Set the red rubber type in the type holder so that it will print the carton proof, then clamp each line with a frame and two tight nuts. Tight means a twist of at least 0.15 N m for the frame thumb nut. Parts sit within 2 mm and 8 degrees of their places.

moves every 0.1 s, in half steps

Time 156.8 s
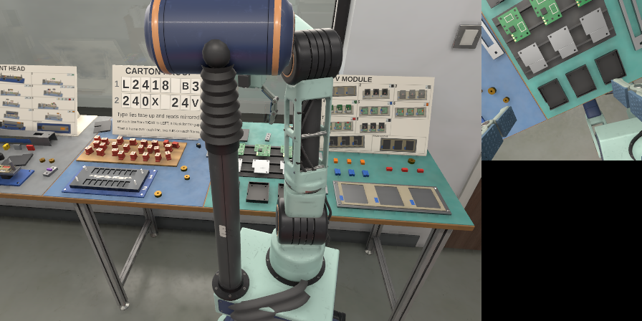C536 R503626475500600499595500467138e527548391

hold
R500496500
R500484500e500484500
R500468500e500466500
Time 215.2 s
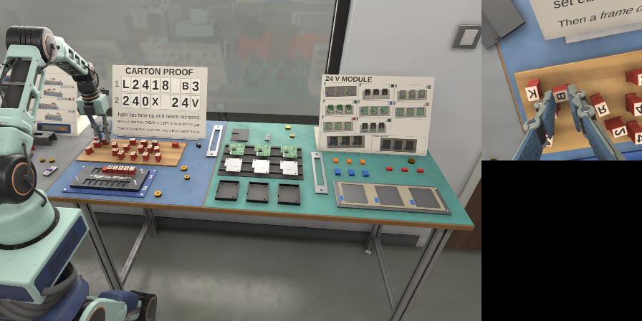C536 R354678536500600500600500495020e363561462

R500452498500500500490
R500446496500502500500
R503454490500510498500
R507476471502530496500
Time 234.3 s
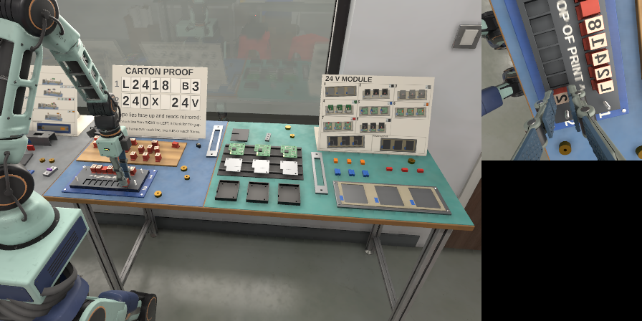C536 R395676467500600501512499599020e392531420

hold
R500500500498500500511
hold
hold
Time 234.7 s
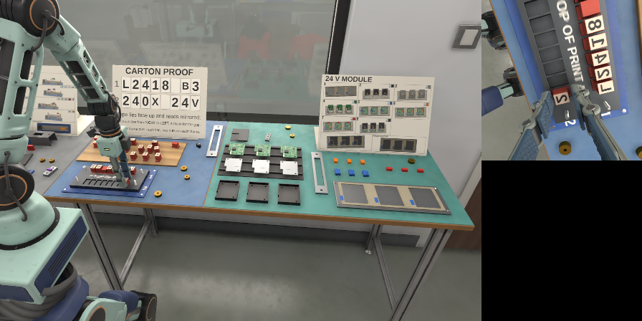C536 R395676467500600500512500599031e392531420

hold
R500498500
R500480500
R500464500
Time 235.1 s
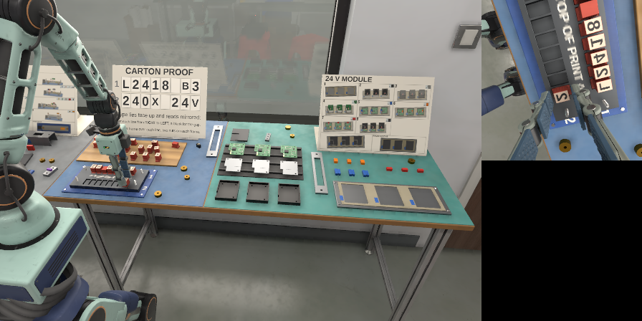C536 R395673467500600500512500599031e392530419

R497462508
R492472519
R483484544500500500500
R472496567
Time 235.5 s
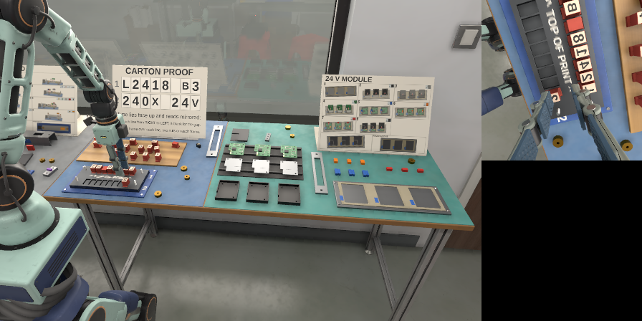C536 R392668473500600500512500599031e389529417

R466504585
R463504592
R463504594
R463504594e503536559
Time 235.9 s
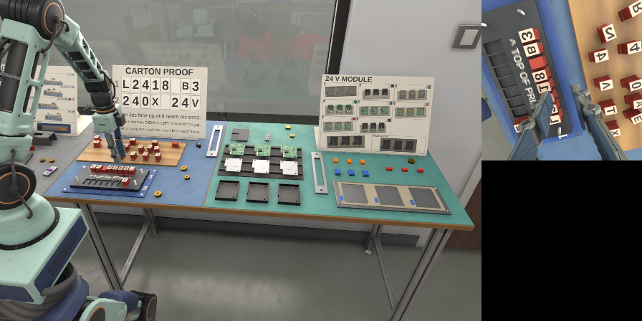C536 R384669493500600499512501599031e390535430

R463504592e501538557
R466502585
R475502561
R483500538
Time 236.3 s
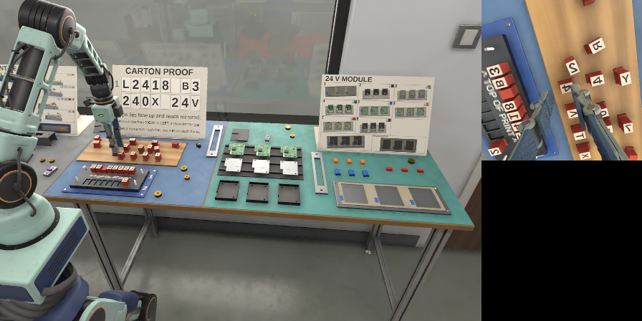C536 R378670509500600499512501599031e390543442

R494500517
hold
R500500500
hold
R500502500
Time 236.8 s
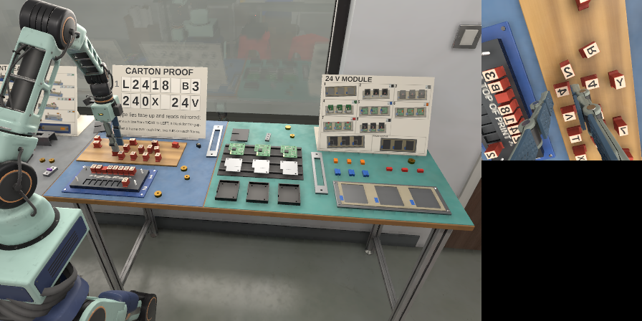C536 R377669511500600500512500599031e389544443

R500508500
R500516500
R500528500
R502534500
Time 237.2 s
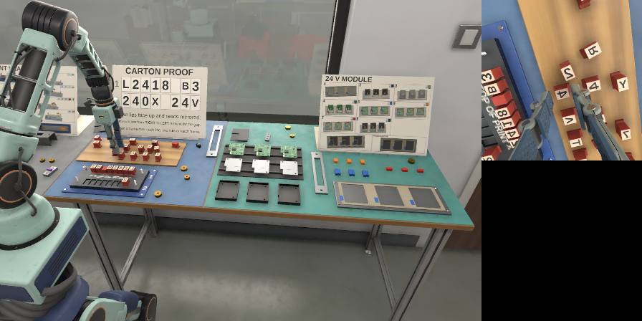C536 R377672511500600500512500599031e389546445

R502530500
R500520500
R500510500
hold
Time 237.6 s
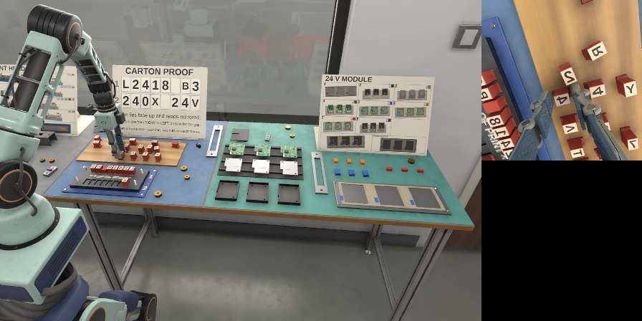C536 R378678511500600500512500599031e390548447

hold
R500498500500500500482
hold
R500500500
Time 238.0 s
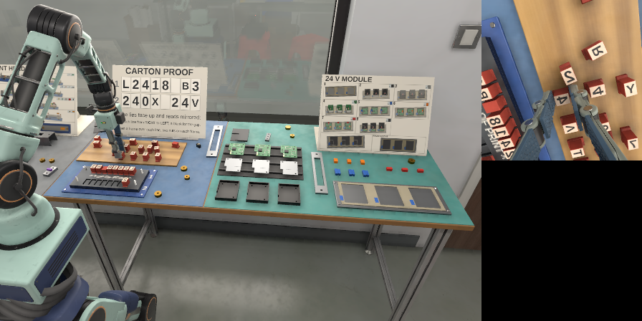C536 R378678511500600500512500599022e390548447

hold
hold
hold
R500498500500500500490
R500480500
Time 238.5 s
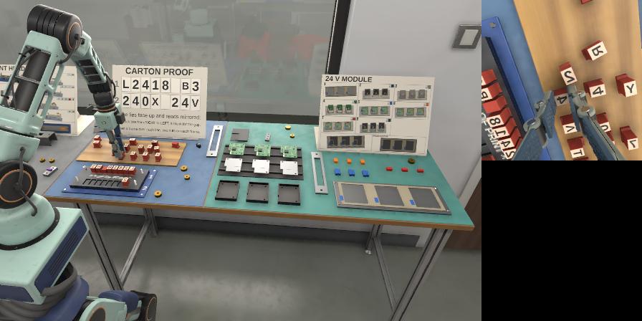C536 R378678511500600500512500599020e390548447

R500460500
R500448498
R501450492
R507470473496500496500
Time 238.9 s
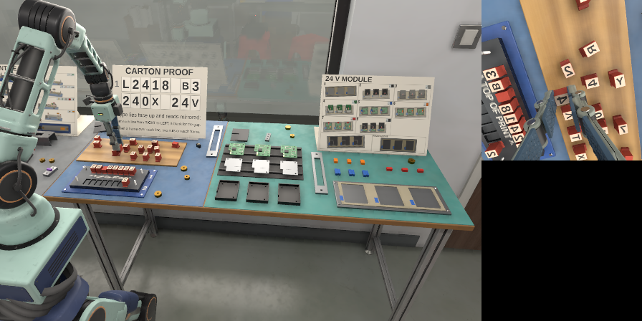C536 R378668510500600500512500599020e389543442

R514490449493500491500
R517500423491500489500
R521500406487500486500
R524500398488500484500
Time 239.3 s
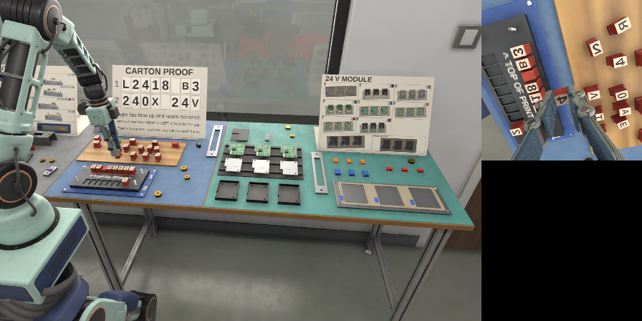C536 R381666495508600495512504599020e385537435

R524502400486500484500
R523502404488500484500
R522502412488500484500
R516508435491500489500
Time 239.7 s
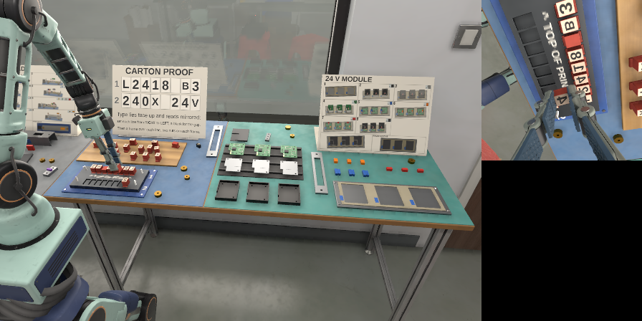C536 R387667474520597487513511599020e380531427

R509516461493500493500
R504514482
hold
hold
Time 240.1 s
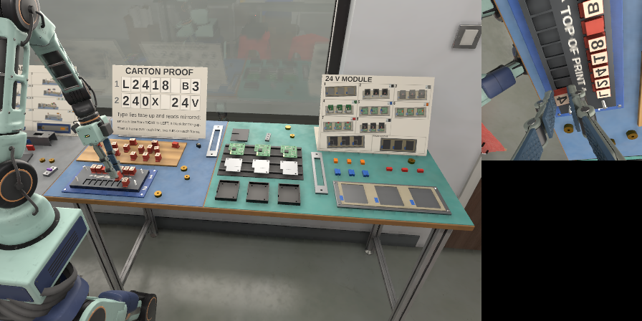C536 R388669468523596483514514598020e379531428

hold
R500516500
R500530498
R500528498
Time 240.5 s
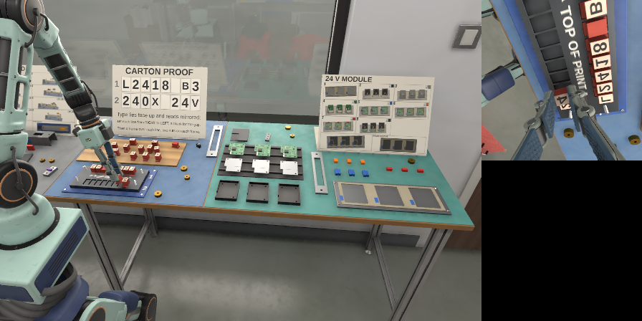C536 R388673468522596483514514598020e380533430

R500518498
R498510502
R495506505
R495502505504500504500
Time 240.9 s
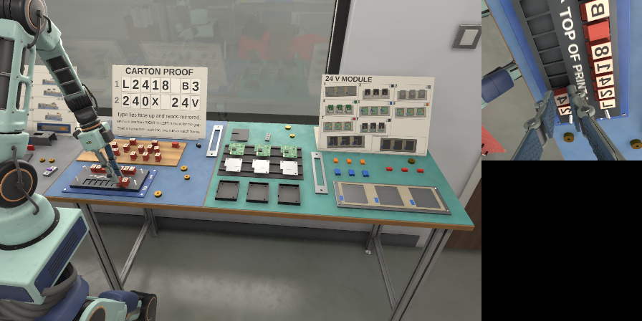C536 R387675468523596483513514598020e380534433

R497502506507500509500
R500504502512500518500
R502506498517500524500
R505508495521500527500
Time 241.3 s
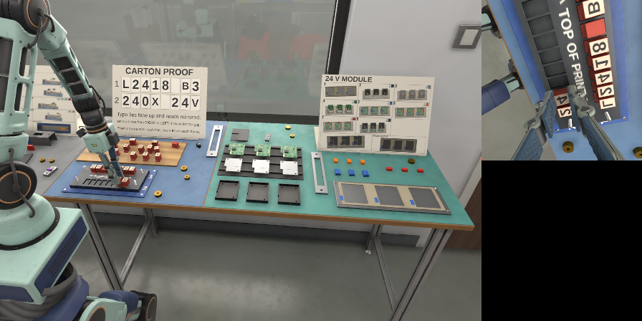C536 R388676468509599494513505599020e385532427

R507506495517500524500
R504504496511500513500
hold
hold
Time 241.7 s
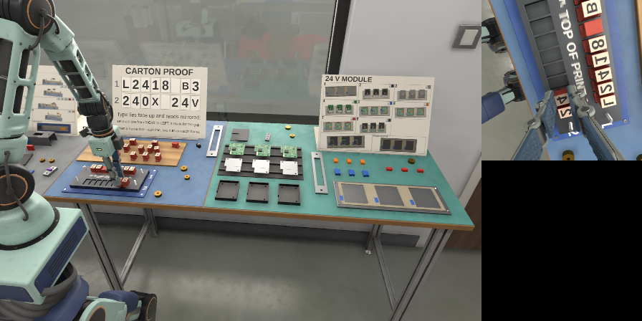C536 R389676467501600501513499599020e390531421

R500500500500500500500
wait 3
R500500500500500500511
hold
hold
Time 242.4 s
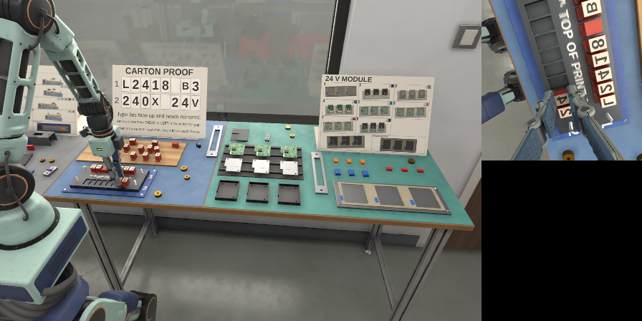C536 R389676467500600501513499599020e390531421

hold
hold
hold
hold
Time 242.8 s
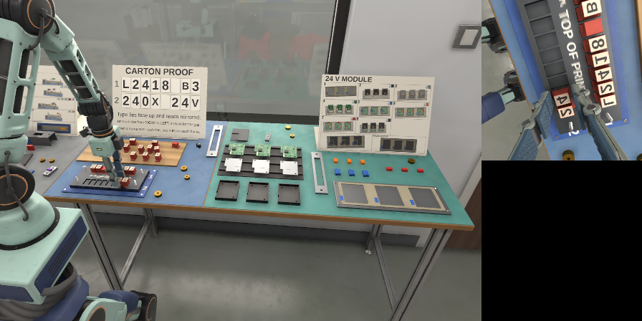C536 R389676467500600501513499599031e390531421

R500484500
R500464500498500500500
R501460508
R501472524500498502500
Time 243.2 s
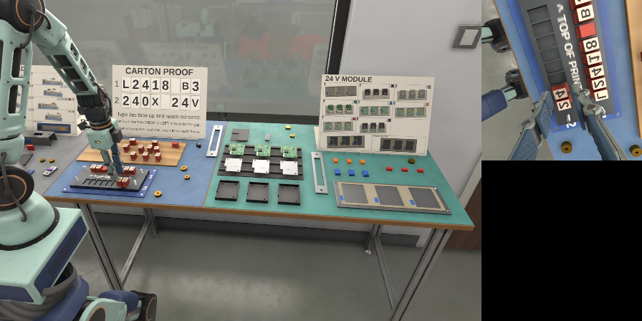C536 R389669469500600500512500599031e388528417

R506488551500496502500
R509498582500496500500
R510502602500496500500
R510502608500496500500
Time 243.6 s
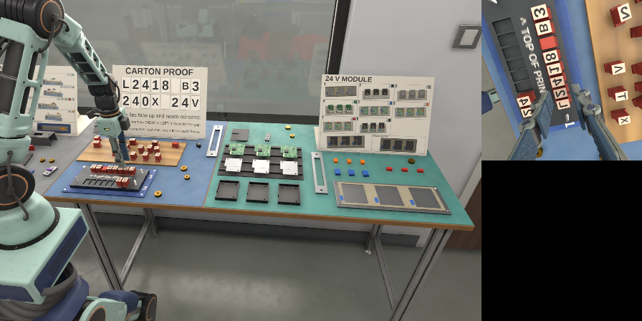C536 R391668484500600500510500600031e393533425

R511504608500496500500
R511504610502496498500
R510504608502496498500
R508502604502496500500
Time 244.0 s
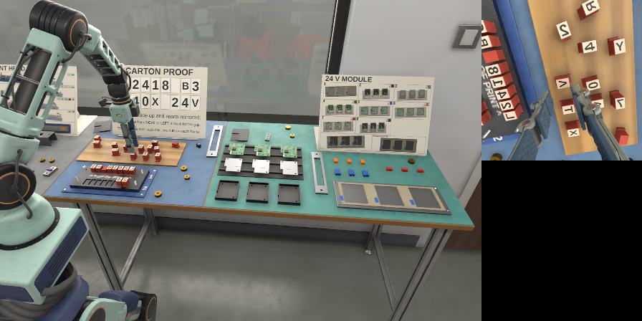C536 R393669511500600499506501600031e397544439

R509502582502496500500
R506500553
R503500527
R501500508
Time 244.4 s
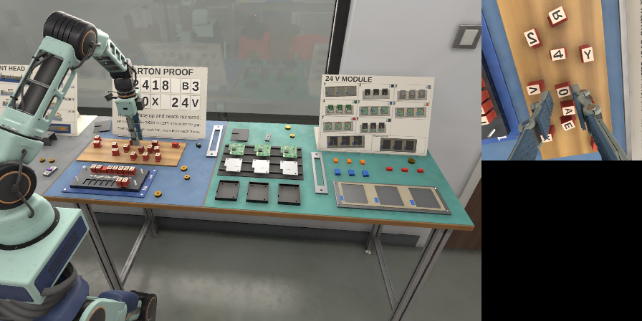C536 R394670521500600499505501600031e398552447

hold
hold
R500506500
R500516500
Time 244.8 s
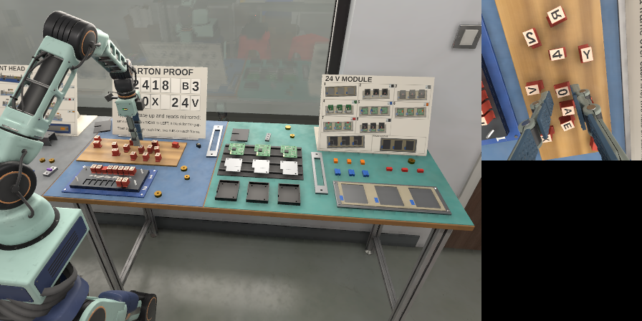C536 R394670521500600500505500600031e398552447

R500528500
R502534502
R502530502
R502520502500500500482
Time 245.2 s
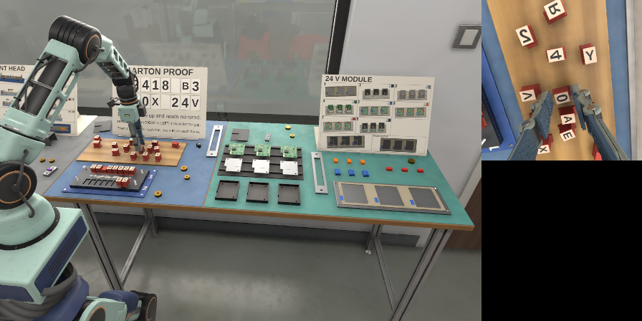C536 R395677521500600500505500600031e398555449

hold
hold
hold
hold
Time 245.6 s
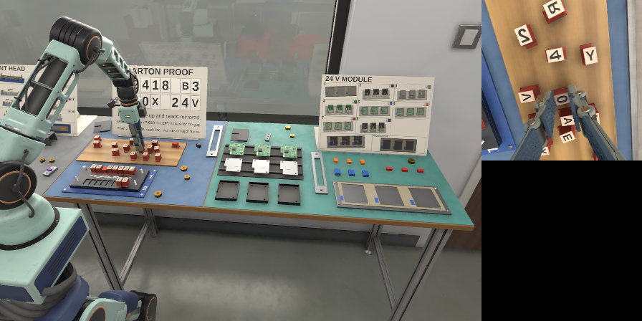C536 R395677521500600500505500600020e398556450

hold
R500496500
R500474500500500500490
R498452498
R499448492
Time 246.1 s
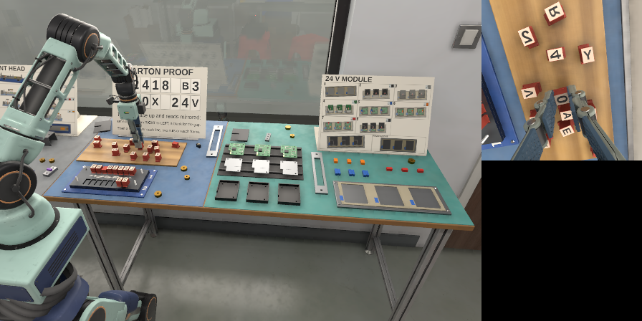C536 R395674521500600500505500600020e398553448

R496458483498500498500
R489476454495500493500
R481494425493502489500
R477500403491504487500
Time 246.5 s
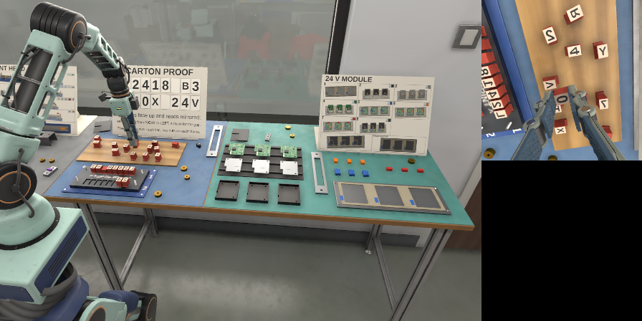C536 R392666511504600498505502600021e394545442

R475500390489504487500
R473500386487506486500
R473500386488506484500
R475500390488506484500
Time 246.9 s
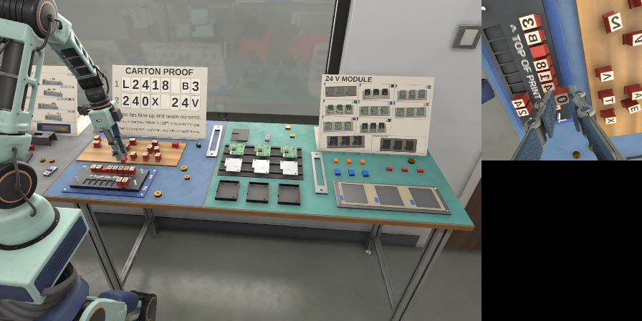C536 R387666490513599492509507599020e384535432

R476502398487506486500
R483510423491504491500
R487518452493502495500
R495514477
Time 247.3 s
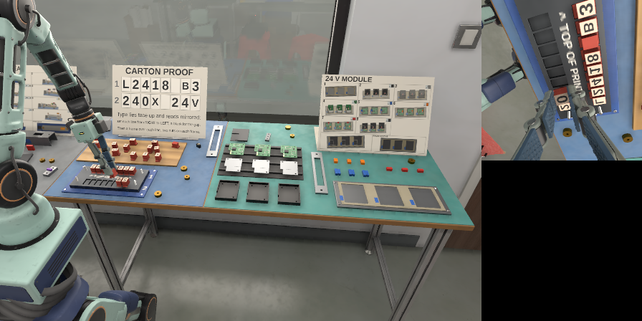C536 R383668470522596484513513598020e378531428

hold
hold
hold
R500516500
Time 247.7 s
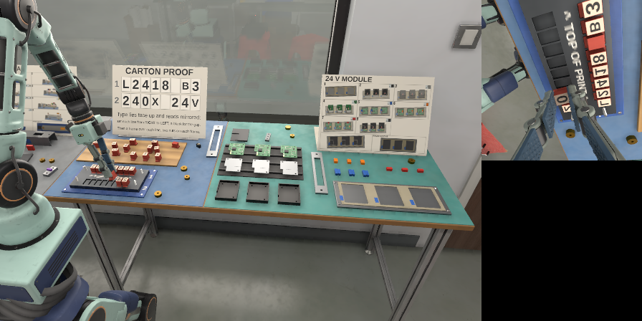C536 R383669469522596483514514598020e378531428

R500530496
R500530496e510514521
R500520500
R498510504
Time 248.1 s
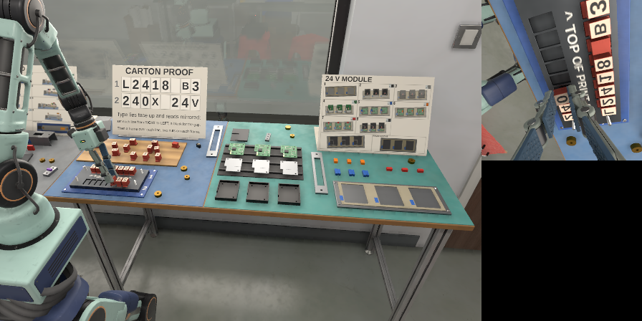C536 R383674469522596483514514598020e379534433

R495504505502500500500
R495502505504500502500
R498502504505500507500
R500504502512500518500
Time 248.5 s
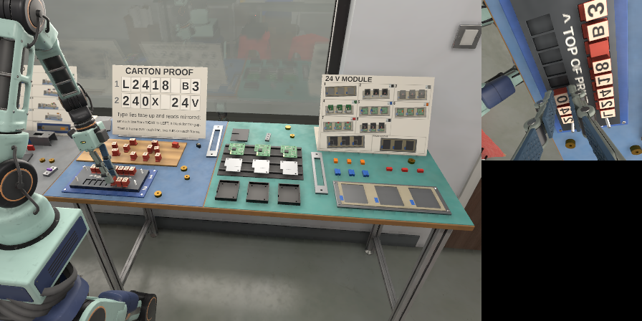C536 R382675469520597485514512598020e380534432

R502506498517500524500
R507506495521500527500
R507506495517498524500
R504504496509498513500
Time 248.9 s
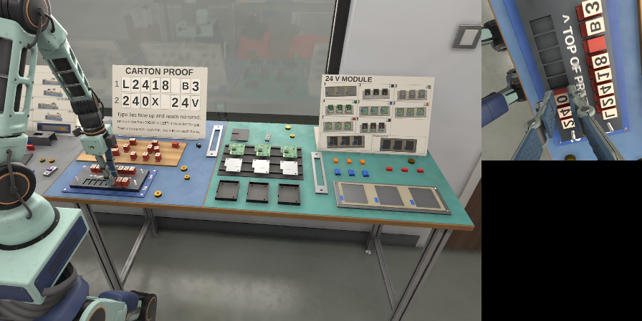C536 R384676468501600499512500599020e388531423

R502504498502500502500
hold
R500504498500500500500
hold
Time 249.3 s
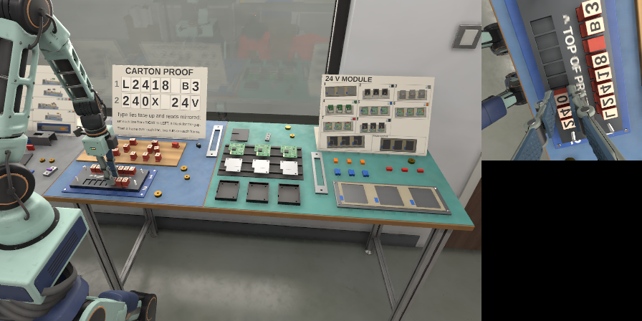C536 R384676468500600501512499599020e389531422

hold
R500500500500500500500
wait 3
R500500500500500500511
hold
hold
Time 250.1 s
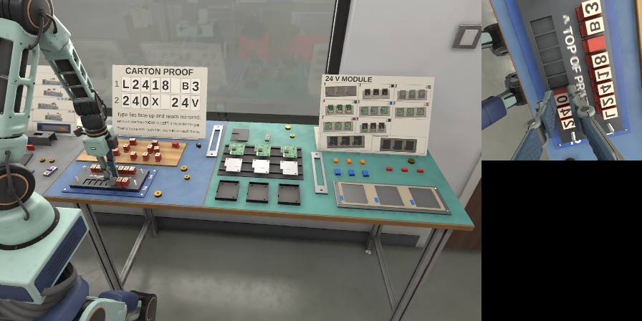C536 R384676468500600501512499599020e389531422

hold
hold
hold
hold
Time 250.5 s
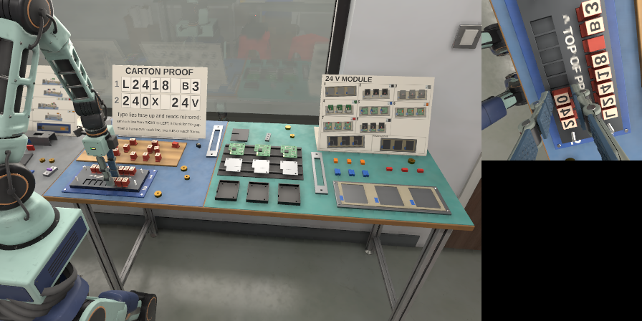C536 R384676468500600501512499599031e389531422

R500486500
R500468500498500500500
R505462505
R513470514
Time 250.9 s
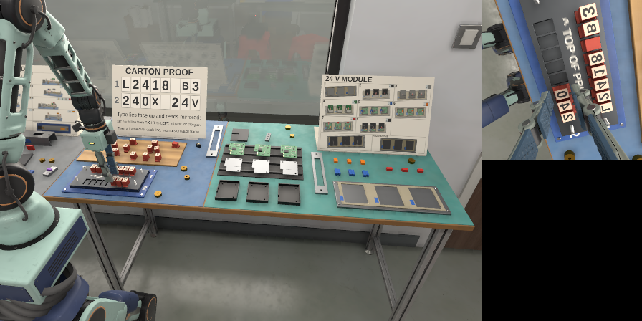C536 R384670468500600500512500599031e388528417

R528484534500500500500
R544496555
R556502571
R563504578
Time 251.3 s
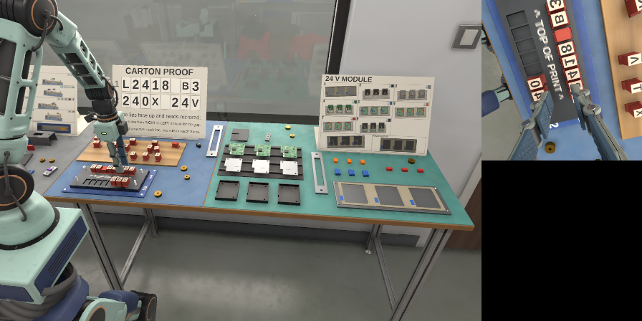C536 R393668479500600500512500599031e393532421

R565504580
R563504580
R561502580
R560502573
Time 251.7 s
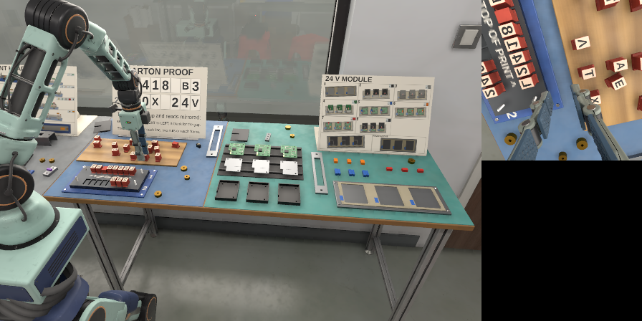C536 R407669497499600499512501599031e402541431

R548502558
R530502538
R514500520
hold
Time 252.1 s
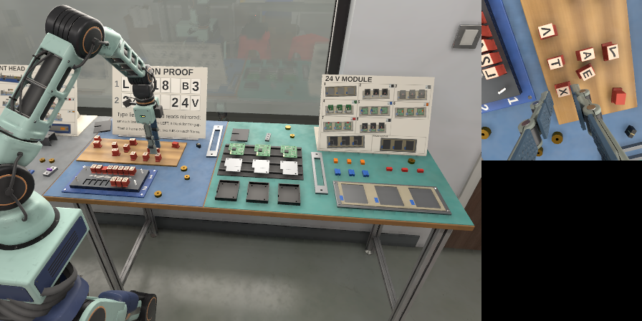C536 R414670506499600500512500599031e406547436

hold
hold
R500506500
R500516500
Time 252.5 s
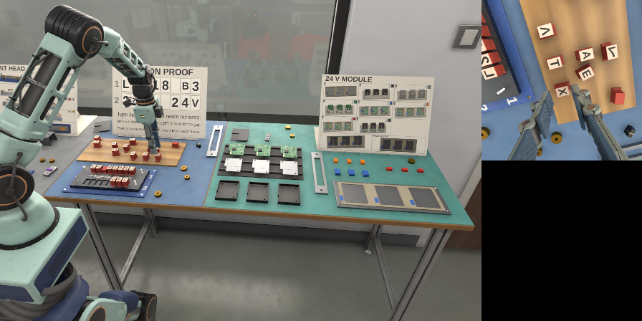C536 R415670506500600500512500599031e406547436

R500528502
R502534502
R502530500
R500520500500500500482
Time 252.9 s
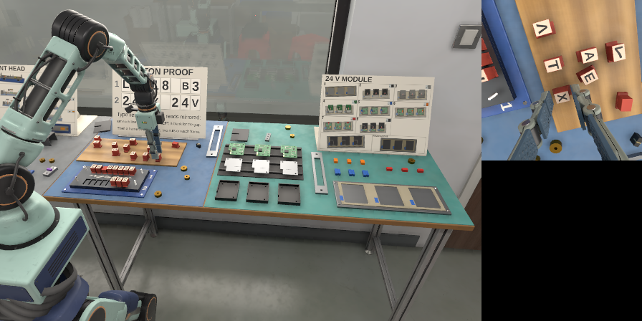C536 R415676506500600500512500599031e407550439

hold
hold
R500500500
hold
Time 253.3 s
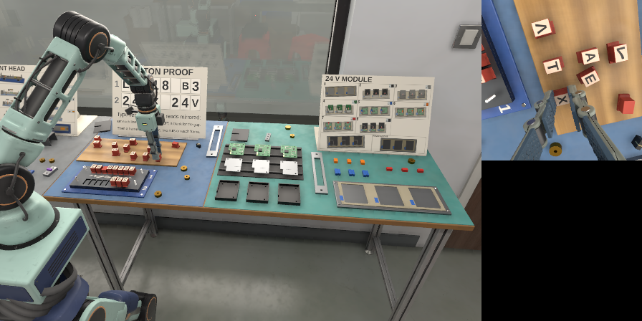C536 R415677506500600500512500599021e408551439

hold
R500496500500500500490
R500474500
R500452498
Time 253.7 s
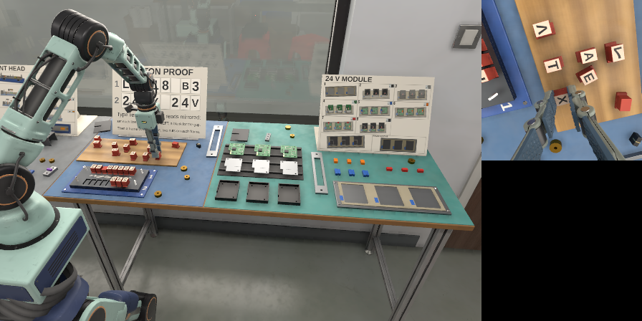C536 R415674506500600500512500599020e407550438

R496448496
R487458488498500498500
R467476470495500493500
R444492447491500491500
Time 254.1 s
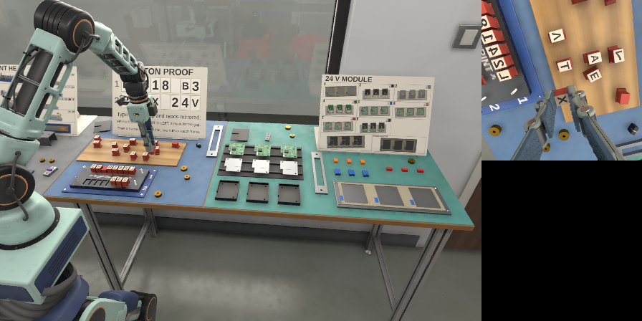C536 R409666501503600498512501599020e402543434

R430500431489500489500
R422500424489500487500
R417500420490500485500
R417500420487500486500
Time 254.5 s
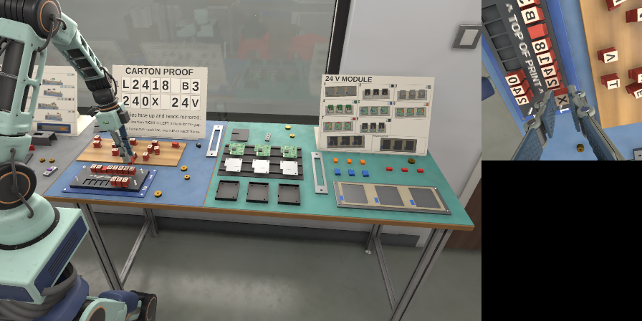C536 R392666485514599491512507599020e389535430

R421500422487500488500
R424504427487500488500
R442510445491502491500
R466516468495502495500
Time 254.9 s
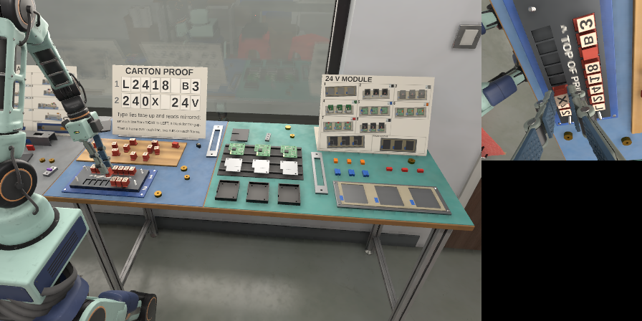C536 R378668471522596485514513598020e378531428

R486514484
R496506496498500500500
hold
hold
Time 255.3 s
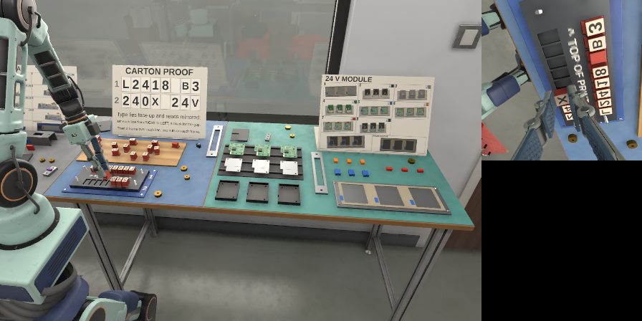C536 R377669470523596483514514598020e377532430

R500516500
R500532498
R500532498
R498520498
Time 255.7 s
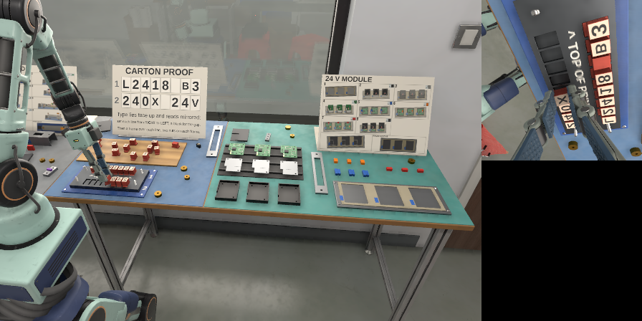C536 R377674469522596483514514598020e377534434

R498510500
R498504504
R495504507504500504500
R495504507507500509500
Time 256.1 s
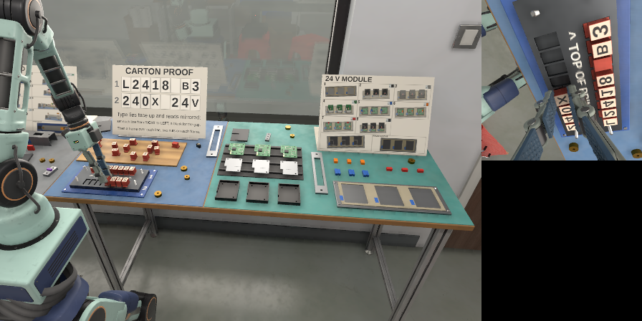C536 R377675469521596484514513598020e377535434

R499506506514498518500
R504508500519498524500
R507510495521500529500
R507506493517500524500
